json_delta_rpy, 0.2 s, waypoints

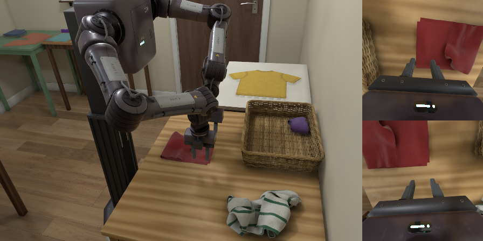R 375 -153 78, -4 10 -99, 100 4 -4, 40. L 372 1 72, -3 -11 -99, -100 -3 4, 41. Base. Camera 620 -1000 820, -29 79 -54, 95 30 -8

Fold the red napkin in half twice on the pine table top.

{"right": {"position": {"x": 4.2, "y": 33.8, "z": -7.7}, "rotation": {"roll": 2.4, "pitch": 1.0, "yaw": 0.5}}, "left": {"position": {"x": 5.6, "y": 17.5, "z": -4.7}, "rotation": {"roll": -1.7, "pitch": 0.7, "yaw": 0.5}}, "base": {"forward": -0.1, "left": 0.0, "turn_left": 0.0}}
